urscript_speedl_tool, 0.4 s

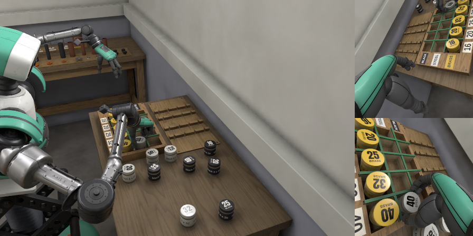R -156 718 972, -1 100 0, 42 0 91, 57, tips 15 11 125, 24 82 125, 6 82 125, -10 40 61, -21 39 55. L -342 601 1361, -1 100 -1, -91 -1 41, 93, tips 15 7 124, 24 -101 126, 7 -101 125, -10 -40 66, -21 -39 60. Base. Camera 1642, 0 54 84, 100 1 0

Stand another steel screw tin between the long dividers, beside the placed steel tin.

speedl(in_tool([-0.048, -0.037, -0.071, 0.00, 0.00, 0.00]), a=5) # right
rq_move(105) # right
set_thumb([0.000, 0.003, 0.000]) # right
set_index([-0.002, 0.000, 0.000]) # right
set_middle([0.000, 0.000, 0.000]) # right
set_ring([0.000, -0.001, 0.005]) # right
set_little([-0.001, 0.000, 0.005]) # right
speedl(in_tool([0.000, 0.000, 0.000, 0.00, 0.00, 0.00]), a=5) # left
rq_move(7) # left
set_thumb([0.000, 0.000, 0.000]) # left
set_index([0.000, 0.000, 0.000]) # left
set_middle([0.000, 0.000, 0.000]) # left
set_ring([0.000, 0.000, 0.000]) # left
set_little([0.000, 0.000, 0.000]) # left
set_base([0.000, 0.000, 0.000])
